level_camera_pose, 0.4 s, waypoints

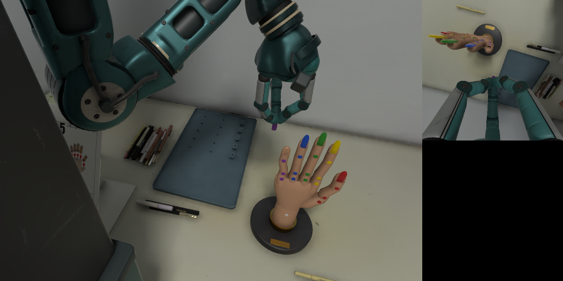R 132 289 392, 8 100 -1, -86 7 51, 0, tips 0 -5 151, 6 3 151, -7 4 152. Base. Camera 553, 2 67 74, 100 -3 0
R533572348508600499414507551000t500500500i500500500m500500500 B500500500

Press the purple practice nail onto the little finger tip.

R535565332510599497428509569021t499517489i476489481m528483476
